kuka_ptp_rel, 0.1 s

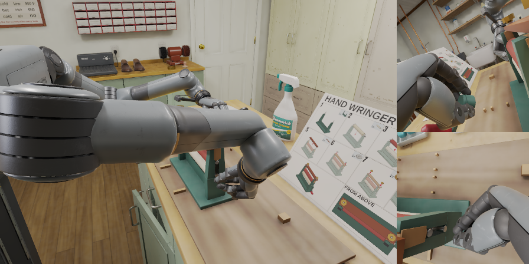R joints 81 64 -90 87 135 -59 41, 563 -137 102, -62 62 -48, 69 15 -70, 0, tips 17 39 124, 24 52 125, 6 51 125, -13 40 67. L joints 28 43 -14 92 105 -59 -44, 622 137 129, 9 -59 -80, -44 70 -56, 13, tips 18 -32 123, 25 -62 125, 6 -61 124, -13 -55 121. Torso joints 694. Base. Camera 409 -676 503, 16 89 -42, 98 -18 -2

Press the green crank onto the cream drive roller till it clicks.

R: PTP_REL {A1 0.01, A2 0.00, A3 0.03, A4 0.02, A5 -0.02, A6 0.00, A7 0.05}
R: SET_thumb({thumb_x 1.9, thumb_y 11.7, thumb_z -4.9})
R: SET_index({index_x -1.0, index_y -6.3, index_z -2.1})
R: SET_middle({middle_x 0.0, middle_y -5.0, middle_z -2.0})
R: SET_ring({ring_x 0.0, ring_y 0.2, ring_z -2.6})
L: PTP_REL {A1 -3.35, A2 1.29, A3 1.28, A4 3.42, A5 -0.72, A6 3.64, A7 5.59}
L: GRIP(0.0)
